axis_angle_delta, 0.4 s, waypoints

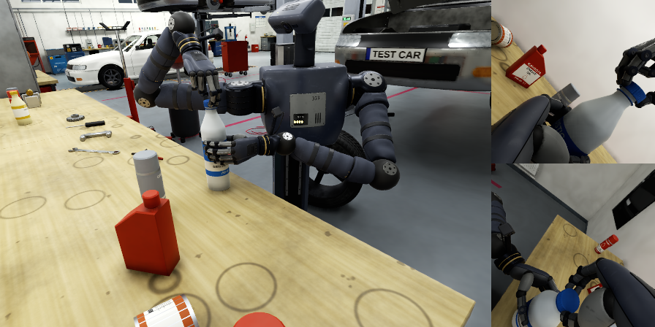R 258 -322 280, 0 0 -100, 89 45 0, 27, tips 14 24 124, 24 66 125, 7 66 125, -10 43 56, -22 41 51. L 252 -324 158, -42 -90 5, -91 42 -5, 55, tips 15 -12 124, 21 -83 126, 4 -82 125, -12 -81 121, -28 -81 109. Camera 1066 -280 456, -91 5 -42, 8 100 -5

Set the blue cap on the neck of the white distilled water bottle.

right position: 0.2 0.0 -0.2; rotation: 0.01 -0.01 -1.00 16.8; gripper: 1.2; thumb: 0.5 4.0 -1.7; index: -0.4 -2.3 -0.8; middle: -0.2 -2.0 -0.9; ring: 0.0 0.1 -0.1; little: 0.0 0.0 0.0
left position: 0.2 -0.1 0.0; gripper: 3.8; thumb: 0.1 -4.2 -1.2; index: 0.0 2.6 -0.5; middle: 0.1 1.4 -0.3; ring: 0.0 0.6 -0.1; little: 0.0 0.3 0.0
